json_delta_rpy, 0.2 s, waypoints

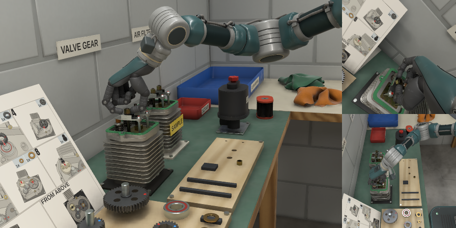R 616 -13 993, 0 0 -100, 99 15 0, 6, tips 14 32 106, 23 61 108, 6 44 72, -10 41 63, -22 40 57. Base. Camera 176 746 1240, 38 -88 -28, -92 -39 -5

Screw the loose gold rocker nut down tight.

{"arm": {"position": {"x": -0.1, "y": -0.9, "z": 0.3}, "rotation": {"roll": -0.2, "pitch": -0.1, "yaw": 0.3}, "grip": 0.00, "thumb": {"thumb_x": -2.0, "thumb_y": 7.6, "thumb_z": -1.2}, "index": {"index_x": 2.0, "index_y": -9.8, "index_z": -1.2}, "middle": {"middle_x": 0.0, "middle_y": 0.0, "middle_z": 0.1}, "ring": {"ring_x": 0.0, "ring_y": 0.0, "ring_z": 0.1}, "little": {"little_x": 0.9, "little_y": 0.2, "little_z": -0.8}}, "base": {"forward": 0.0, "left": 0.2, "turn_left": 0.0}}
